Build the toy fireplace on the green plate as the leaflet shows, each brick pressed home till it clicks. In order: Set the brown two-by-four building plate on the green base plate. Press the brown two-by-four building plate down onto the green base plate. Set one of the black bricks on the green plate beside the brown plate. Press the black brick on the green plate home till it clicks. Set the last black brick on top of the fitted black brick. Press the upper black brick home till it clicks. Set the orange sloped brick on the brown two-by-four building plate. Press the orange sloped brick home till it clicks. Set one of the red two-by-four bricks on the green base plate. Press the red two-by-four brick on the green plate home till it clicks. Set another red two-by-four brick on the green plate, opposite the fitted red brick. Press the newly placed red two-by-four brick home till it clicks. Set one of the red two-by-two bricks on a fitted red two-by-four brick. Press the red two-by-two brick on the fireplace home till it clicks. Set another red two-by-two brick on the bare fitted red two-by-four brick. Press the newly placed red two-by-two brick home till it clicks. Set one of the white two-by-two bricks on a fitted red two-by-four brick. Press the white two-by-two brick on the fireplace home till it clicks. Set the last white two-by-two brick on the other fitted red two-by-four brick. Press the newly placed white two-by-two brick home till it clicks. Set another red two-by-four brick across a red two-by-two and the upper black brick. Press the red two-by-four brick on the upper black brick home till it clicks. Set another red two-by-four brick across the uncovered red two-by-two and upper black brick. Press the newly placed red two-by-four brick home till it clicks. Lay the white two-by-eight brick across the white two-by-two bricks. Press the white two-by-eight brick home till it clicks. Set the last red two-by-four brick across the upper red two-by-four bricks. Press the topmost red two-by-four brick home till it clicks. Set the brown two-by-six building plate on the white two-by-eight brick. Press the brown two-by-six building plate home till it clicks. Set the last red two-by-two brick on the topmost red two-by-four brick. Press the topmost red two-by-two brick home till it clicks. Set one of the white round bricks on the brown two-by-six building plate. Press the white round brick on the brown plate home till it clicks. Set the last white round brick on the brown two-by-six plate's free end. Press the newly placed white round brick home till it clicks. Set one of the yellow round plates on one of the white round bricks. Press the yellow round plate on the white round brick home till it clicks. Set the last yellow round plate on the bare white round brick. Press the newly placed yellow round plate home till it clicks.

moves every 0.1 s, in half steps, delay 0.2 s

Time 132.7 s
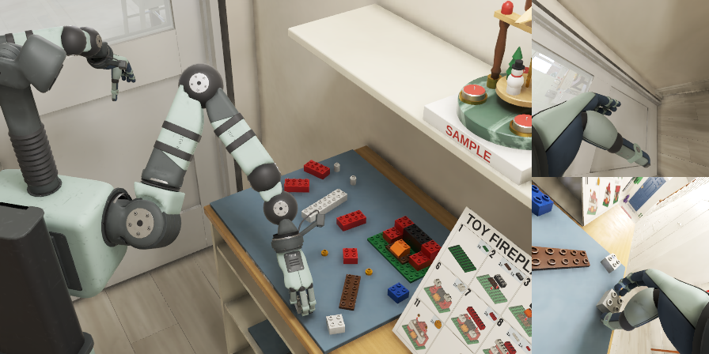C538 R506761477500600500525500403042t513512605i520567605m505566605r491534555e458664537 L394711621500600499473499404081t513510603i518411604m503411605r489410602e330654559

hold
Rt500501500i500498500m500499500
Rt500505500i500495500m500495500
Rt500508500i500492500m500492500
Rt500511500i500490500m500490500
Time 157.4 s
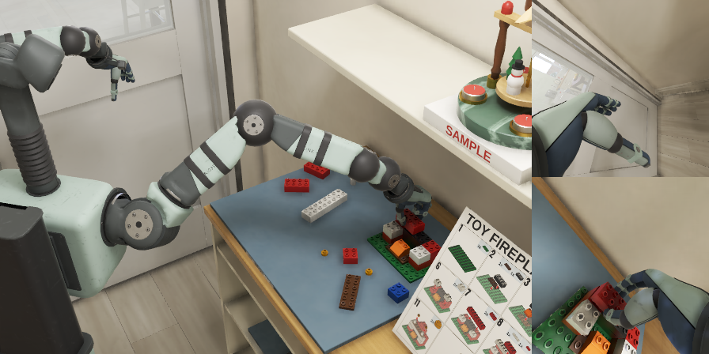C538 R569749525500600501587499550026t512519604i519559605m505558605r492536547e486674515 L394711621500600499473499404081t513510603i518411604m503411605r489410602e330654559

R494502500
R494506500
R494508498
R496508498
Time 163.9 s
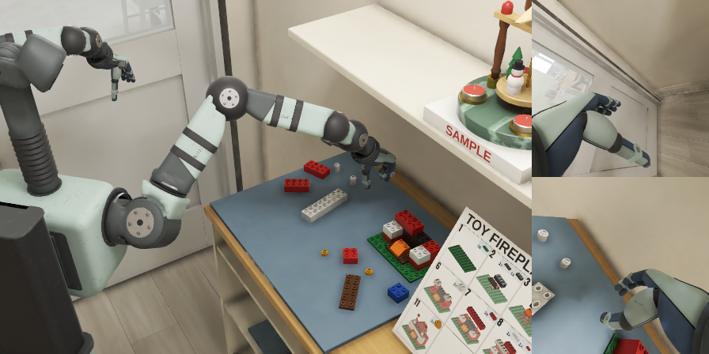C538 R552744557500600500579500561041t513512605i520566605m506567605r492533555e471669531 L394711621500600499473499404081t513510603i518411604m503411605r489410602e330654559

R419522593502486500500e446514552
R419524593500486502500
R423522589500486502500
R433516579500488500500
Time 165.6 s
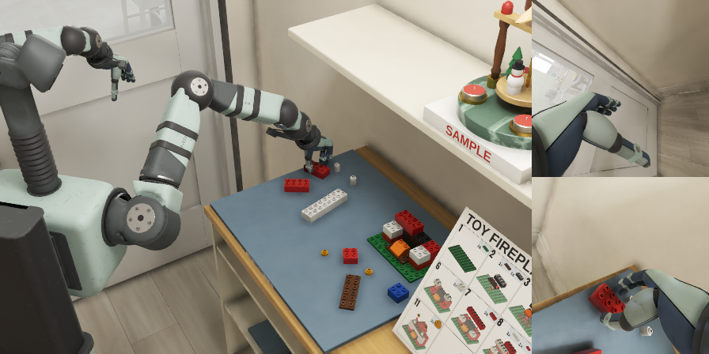C538 R521759594500600499565501576041t513512605i520566605m506567605r492533555e451676551 L394711621500600499473499404081t513510603i518411604m503411605r489410602e330654559

hold
Rt500503500i500497500m500496500
Rt500507500i500493500m500493500
Rt500510500i500490500m500490500
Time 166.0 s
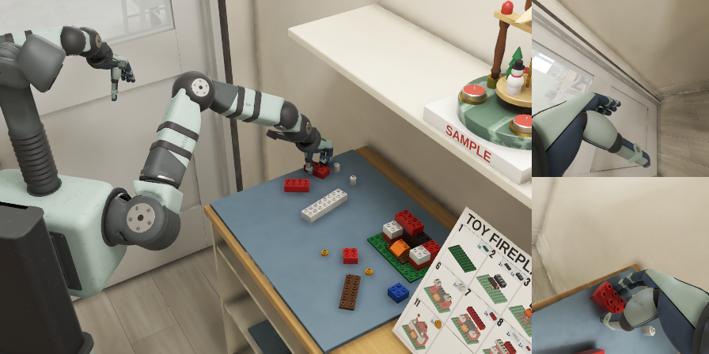C538 R521760594500600499565501576041t513512605i520566605m506566605r492533555e451676551 L394711621500600499473499404081t513510603i518411604m503411605r489410602e330654559

Rt500511500i500489500m500489500
Rt500502499i500499500m500499499
Rt500509498i499498499m499497498r500501498
Rt501517495i499495498m499494497r500500497
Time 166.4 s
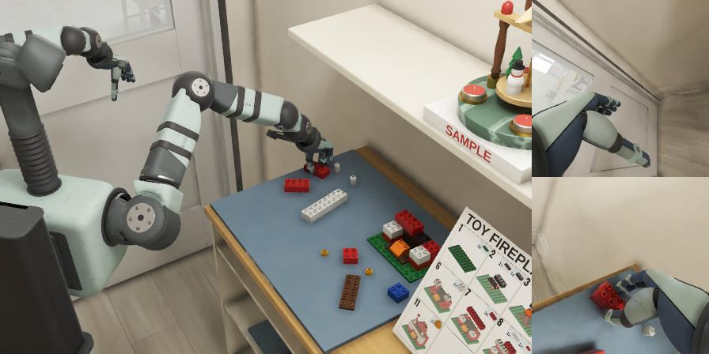C538 R521760594500600499565501576028t513518605i520559606m506559606r492533555e451676551 L394711621500600499473499404081t513510603i518411604m503411605r489410602e330654559

Rt501518495i499493498m499493497
R498494496t502518495i499491498m500490497r500500498
R500486494i499490498r500500498
R510472480502502498500r500500498
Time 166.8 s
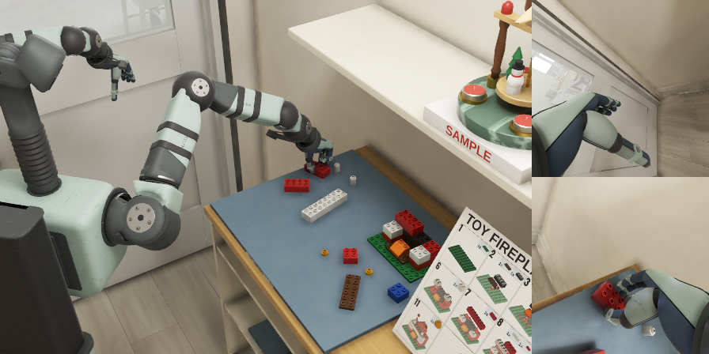C538 R521760594500600499565501576027t513520604i519560605m505559605r492534553e451676551 L394711621500600499473499404081t513510603i518411604m503411605r489410602e330654559

R526458458502506498500t501518495r500500498
R541448434500508500500
R555442414500510500500r500500498
R565440401500512500500
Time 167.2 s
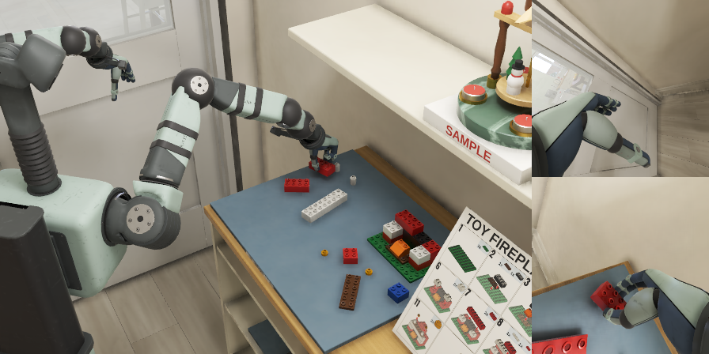C538 R524754590501600500567500575026t513520604i519559605m506559605r492534551e452673549 L394711621500600499473499404081t513510603i518411604m503411605r489410602e330654559

R567440397500514500500e540478452
R565444397500514500500r500501499e540482452
R565452397500512500500e544486448
R565466397500512500500
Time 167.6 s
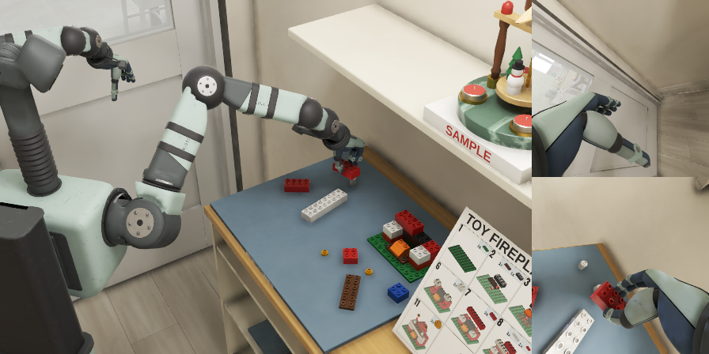C538 R538742570500600500573500568026t513520604i519559605m506559605r492534549e459666538 L394711621500600499473499404081t513510603i518411604m503411605r489410602e330654559

R567480395500514498500
R567490395500514498500r500501499
R565494397500512500500
R565496397500512500500
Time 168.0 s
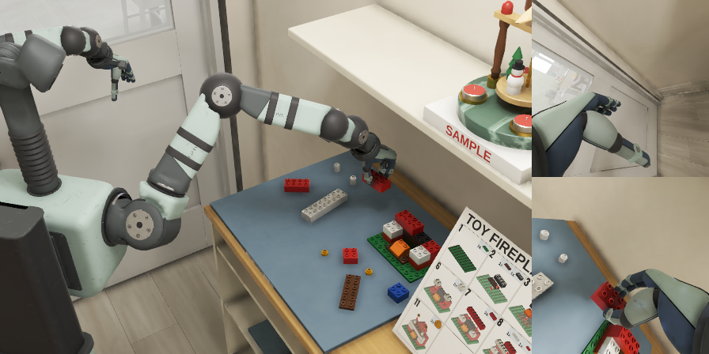C538 R554735544500600500580500560026t513520604i519559605m506559605r492535548e469664526 L394711621500600499473499404081t513510603i518411604m503411605r489410602e330654559

R565498397500514498500
R561504403500512498500
R553514416500510500500
R537524436500508500500
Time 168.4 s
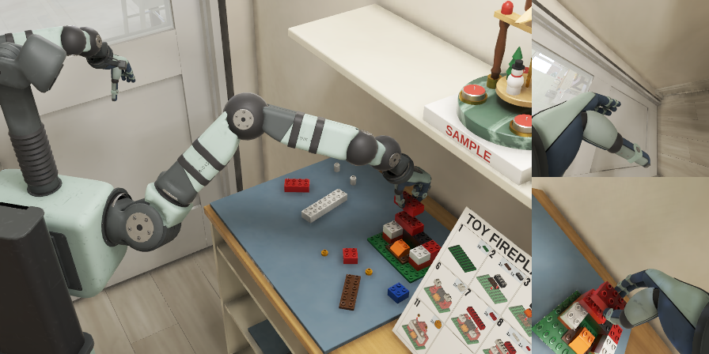C538 R569736522500600500585500552026t513520604i519559605m506559605r492536547e481668512 L394711621500600499473499404081t513510603i518411604m503411605r489410602e330654559

R522530462
R508530484500502498500
R500530496
R498526498
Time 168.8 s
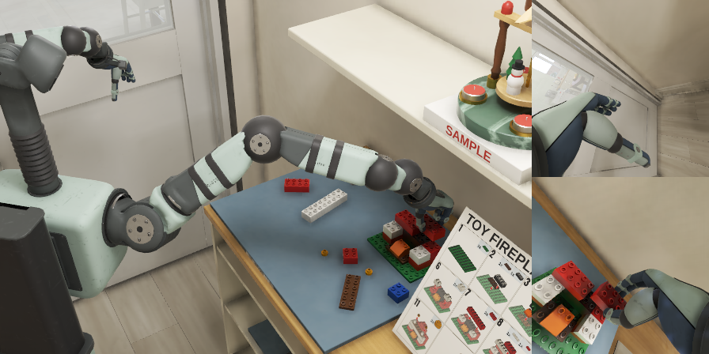C538 R577742510499600500588500548026t513520604i519559605m506559605r492536547e489675502 L394711621500600499473499404081t513510603i518411604m503411605r489410602e330654559

R498520498
R496512498
hold
hold
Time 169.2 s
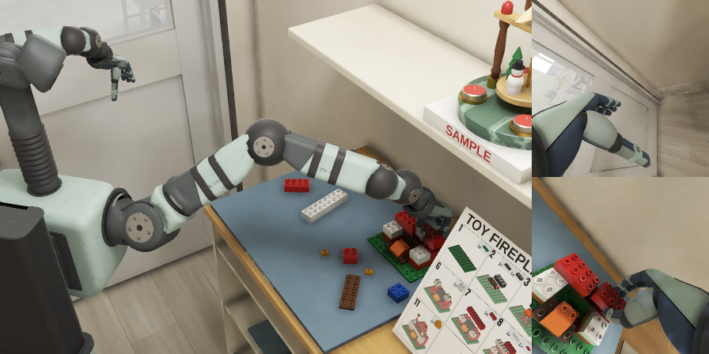C538 R577747510500600500588500548026t513520604i519559605m506559605r492536547e491677503 L394711621500600499473499404081t513510603i518411604m503411605r489410602e330654559

hold
hold
R494500502500498500500
R492504504500496500500
R494504504
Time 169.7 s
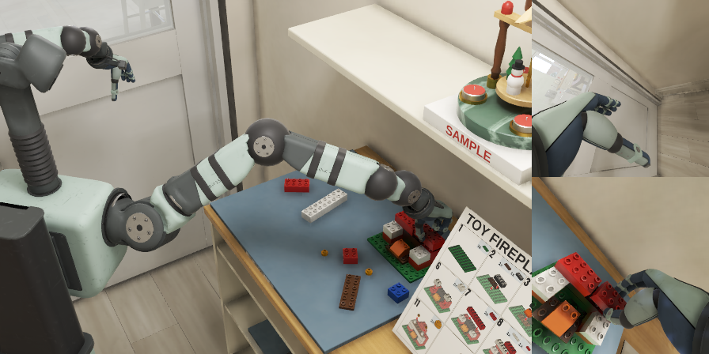C538 R577748510500600500588500548026t513520604i519559605m506559605r492536547e491677503 L394711621500600499473499404081t513510603i518411604m503411605r489410602e330654559

R496502502
R498502500
R500502500
R498504500
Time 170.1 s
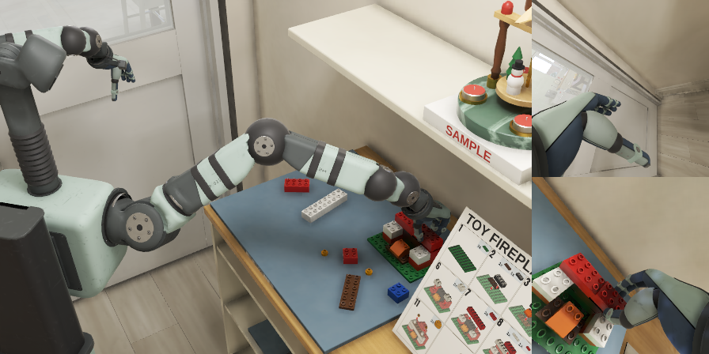C538 R576749511500600500587500549026t513520604i519559605m506559605r492536547e491678503 L394711621500600499473499404081t513510603i518411604m503411605r489410602e330654559

R498506500
hold
hold
Rt500514497i500493499m499493498
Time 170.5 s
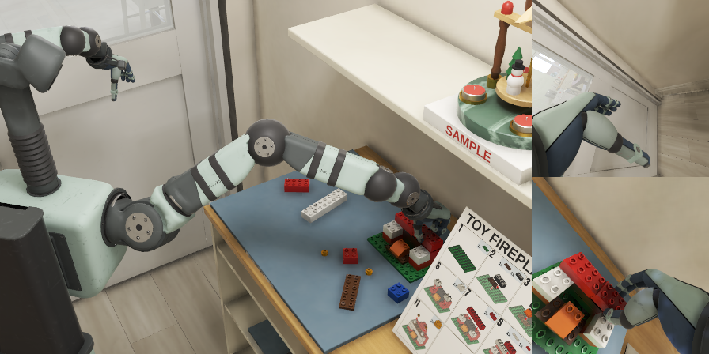C538 R577750511500600500587500549026t513520604i519559605m506559605r492536547e491678503 L394711621500600499473499404081t513510603i518411604m503411605r489410602e330654559

Rt500505499i500498499m500498499
R498502498t500499500i500501500m500501500
hold
Ri500501500m500501500
Rt501500500i500501500m500501500
Rt500498500i500503500m500503500
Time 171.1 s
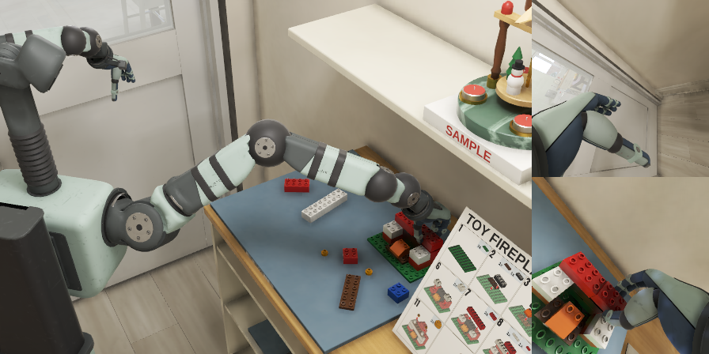C538 R577750511500600500587500549030t513517604i520560605m505560605r492536547e491678503 L394711621500600499473499404081t513510603i518411604m503411605r489410602e330654559

Rt500494500i500506500m500506500r500499502
Rm500506500r500499504
Rt500496500r500498505
Rt500499500r500499505
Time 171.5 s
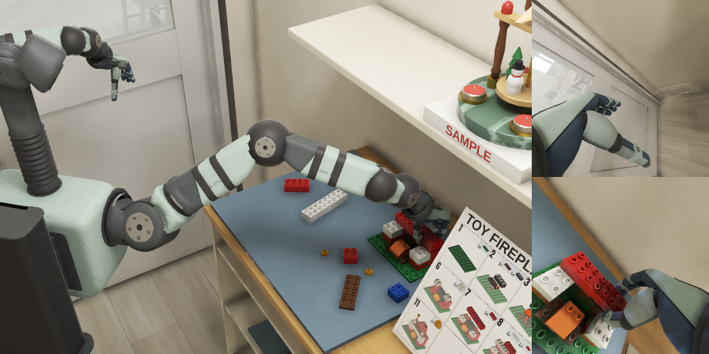C538 R577750511500600500587500549037t513514604i520564605m505564605r492535548e491678503 L394711621500600499473499404081t513510603i518411604m503411605r489410602e330654559

Rr500499504
R496496500r500500503
R496488500
R498476500
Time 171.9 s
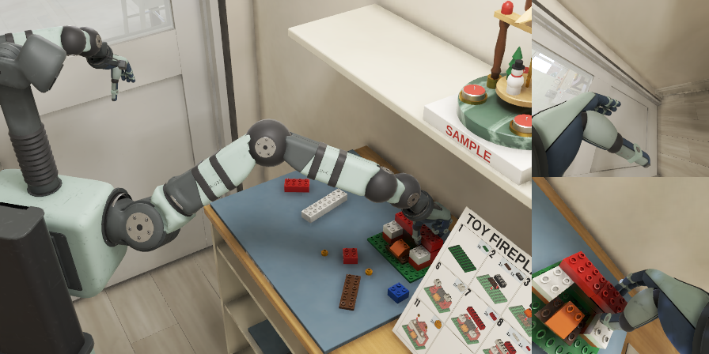C538 R577750511500600500587500549042t513512604i520566605m505567605r492534554e491678503 L394711621500600499473499404081t513510603i518411604m503411605r489410602e330654559

R502468500
R508468504
R516480510
R522496514
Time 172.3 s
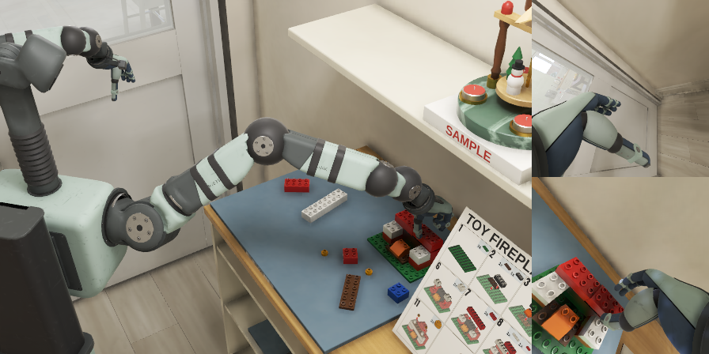C538 R577745512500600500587500549042t513512604i520566605m505567605r492534555e491677503 L394711621500600499473499404081t513510603i518411604m503411605r489410602e330654559

R520504512
R512506508
R504506504
R498510498
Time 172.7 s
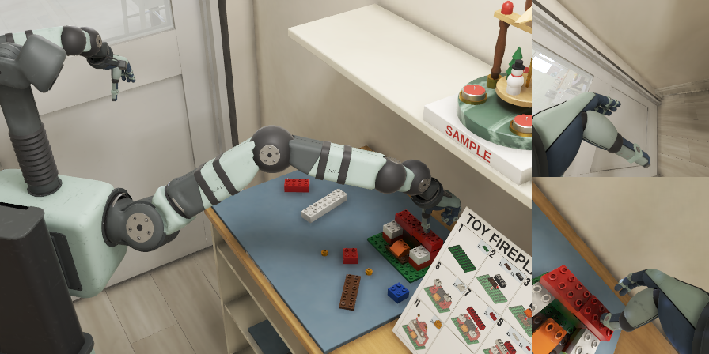C538 R582744514500600500587500549042t513512604i520566605m505567605r492534555e493680501 L394711621500600499473499404081t513510603i518411604m503411605r489410602e330654559

R496516498
R496524498
R496532498
R498540496
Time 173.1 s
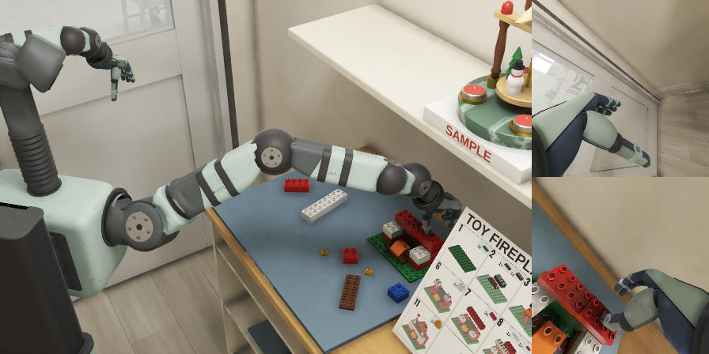C538 R582746515500600500587500549043t512511604i520566605m505567605r492534555e494682501 L394711621500600499473499404081t513510603i518411604m503411605r489410602e330654559

R502540496t502502501
R502538494t504502501
R502518494
R502498492t505503501
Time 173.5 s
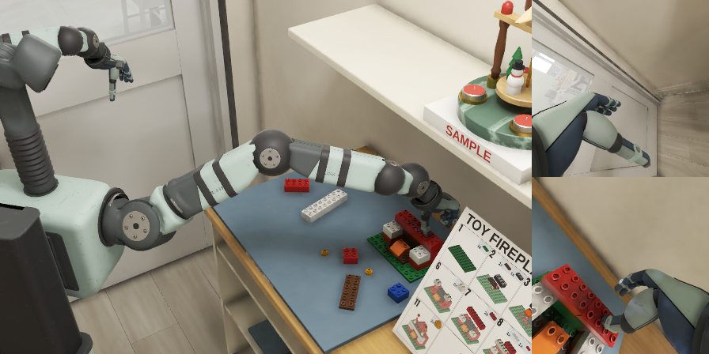C538 R582747515501600500587500549043t510511604i520566605m505567605r492534555e495683502 L393711621500600499473499404081t513510603i518411604m503411605r489410602e330654559

R502490494502500498500t505502501
R498484498t504503501
R494482500
R494486500
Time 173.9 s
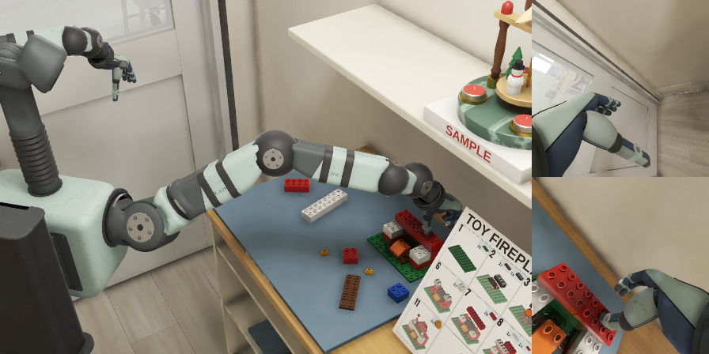C538 R583747515499600499587501549043t514511605i520566605m505567605r492534555e494683501 L395711621500600499473499404081t513510603i518411604m503411605r489410602e330654559

Rt498500499
Rt497499499
hold
hold
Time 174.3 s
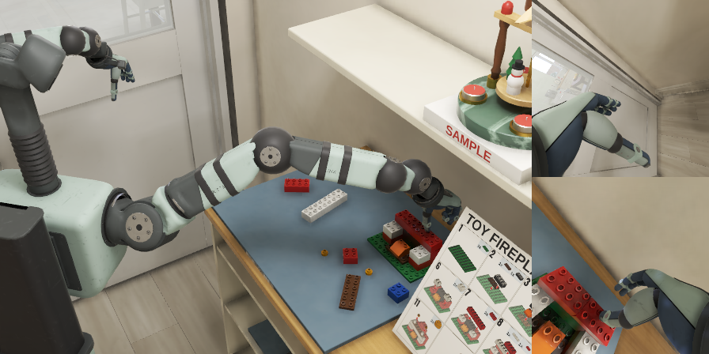C538 R582745515500600500587500549040t514513605i520566605m505567605r492534555e493681501 L394711621500600499473499404081t513510603i518411604m503411605r489410602e330654559

hold
hold
hold
R496498498
hold
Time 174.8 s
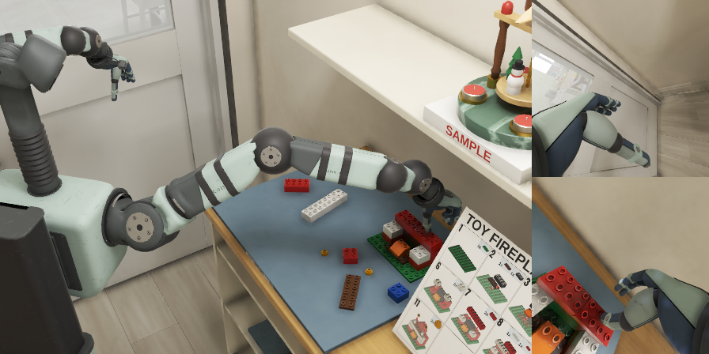C538 R582745515500600500587500549041t513512604i520566605m505567605r492534555e493681501 L394711621500600499473499404081t513510603i518411604m503411605r489410602e330654559

R496496498
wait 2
R498496500
R500494500
R502494500
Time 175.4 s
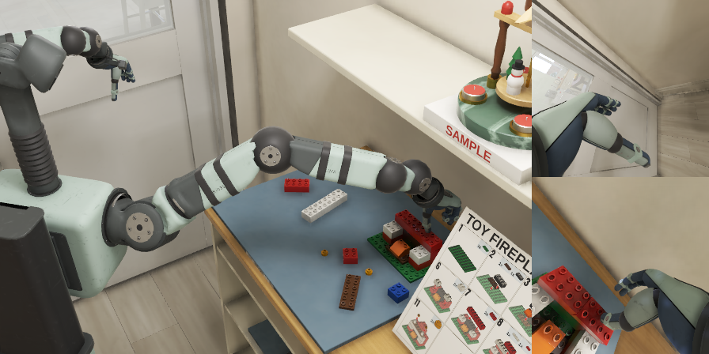C538 R582744515500600500587500549041t513512604i520566605m505567605r492534555e493681501 L394711621500600499473499404081t513510603i518411604m503411605r489410602e330654559

R500498500
R498504500
R498512500
R498520500
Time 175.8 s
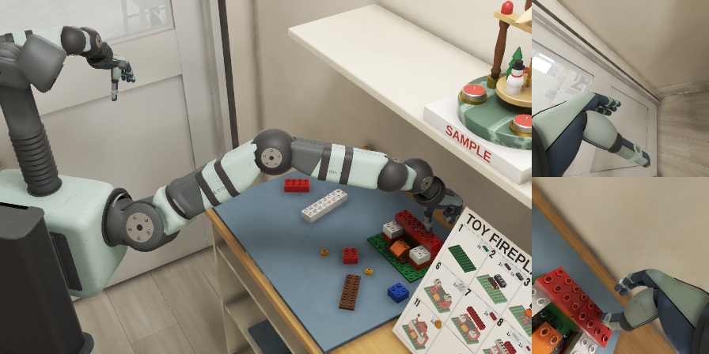C538 R583744515500600500587500549041t513512604i520566605m505567605r492534555e494682501 L394711621500600499473499404081t513510603i518411604m503411605r489410602e330654559

R496526498
R496528498
R498538496
R500542496t503499501
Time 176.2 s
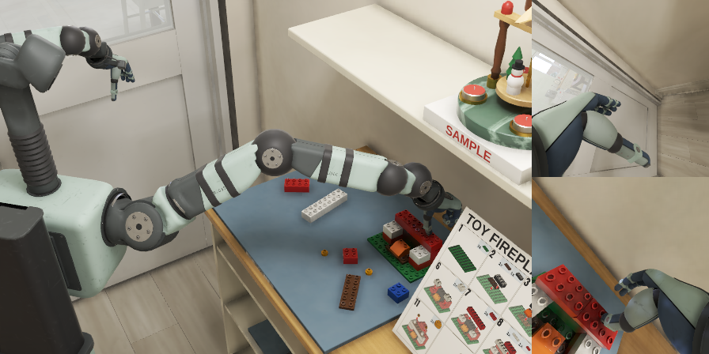C538 R583747515501600500587500549042t511512604i520566605m505567605r492534555e494683502 L394711621500600499473499404081t513510603i518411604m503411605r489410602e330654559

R500536494
R502514492t505496502
R502492492t506496502
R500484496t505495502
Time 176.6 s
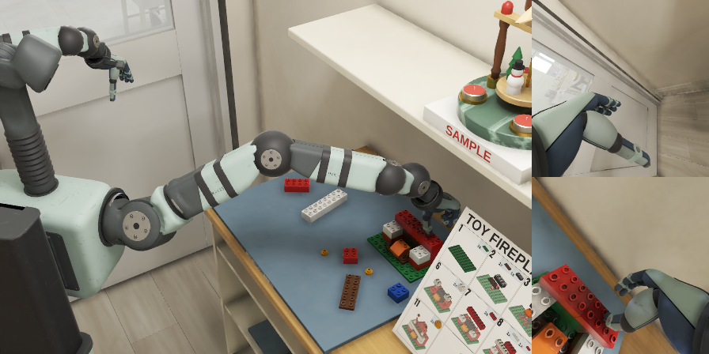C538 R582747516500600499587500549039t509515603i520566605m505567605r492534555e495684502 L393711621500600499473499404081t513510603i518411604m503411605r489410602e330654559

R496480498t504496501
R492480498
R494486500t499501499
R498494500t497502499
